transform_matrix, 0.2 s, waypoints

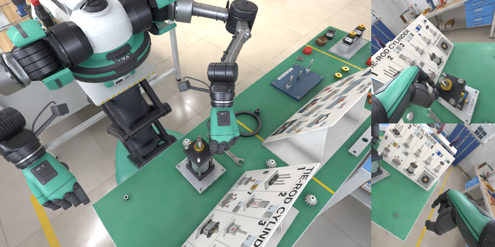R 415 -319 214, -2 0 -100, 100 8 -2, 21, tips 15 21 124, 15 72 125, 6 43 74, -10 40 66, -21 39 59. L 517 28 149, -7 -12 -99, -82 57 -1, 0, tips 15 -36 123, 16 -57 124, 7 -44 71, -10 -40 63, -21 -39 57. Base. Camera 756 -223 733, -49 34 -80, 65 76 -8
right matrix: -0.081 0.997 -0.018 0.415 0.997 0.081 0.000 -0.319 0.002 -0.018 -1.000 0.214; gripper: 0.021; thumb: 0.015 0.021 0.124; index: 0.015 0.072 0.125; middle: 0.006 0.043 0.074; ring: -0.010 0.040 0.066; little: -0.021 0.039 0.059
left matrix: -0.563 -0.823 -0.072 0.517 -0.814 0.568 -0.120 0.028 0.139 -0.009 -0.990 0.149; gripper: 0.000; thumb: 0.015 -0.036 0.123; index: 0.016 -0.057 0.124; middle: 0.007 -0.044 0.071; ring: -0.010 -0.040 0.063; little: -0.021 -0.039 0.057
base: 0.000 0.000 0.000

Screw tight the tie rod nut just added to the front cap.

right matrix: -0.081 0.997 -0.019 0.415 0.997 0.081 0.001 -0.320 0.002 -0.019 -1.000 0.214
left matrix: -0.605 -0.792 -0.078 0.518 -0.784 0.610 -0.116 0.028 0.139 -0.009 -0.990 0.149; thumb: 0.023 -0.082 0.092; index: 0.027 -0.013 0.091; middle: 0.007 -0.044 0.069; ring: -0.010 -0.040 0.060; little: -0.020 -0.039 0.055
